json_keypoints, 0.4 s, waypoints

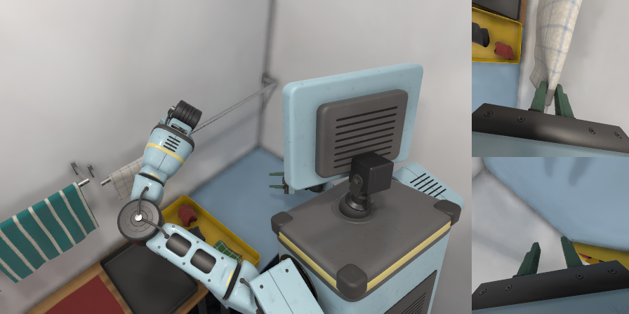R 506 -138 138, 76 40 -51, -65 39 -66, 40. L 623 252 433, 53 16 -83, 80 22 55, 17. Base. Camera -122 456 1099, 60 -39 -70, -52 -85 2
{"right": {"points": [414.9, -185.9, 198.9, 525.6, -149.1, 157.7, 486.7, -125.9, 118.0]}, "left": {"points": [559.6, 233.7, 533.3, 637.8, 256.4, 443.3, 608.3, 248.3, 423.0]}, "base": [0.0, 0.0, 0.000]}

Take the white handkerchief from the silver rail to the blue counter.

{"right": {"points": [415.5, -185.6, 198.5, 526.0, -148.5, 157.1, 487.1, -126.2, 117.0]}, "left": {"points": [557.7, 232.8, 536.7, 635.0, 255.3, 446.2, 608.0, 247.8, 427.5]}, "base": [-0.2, 0.2, -0.001]}
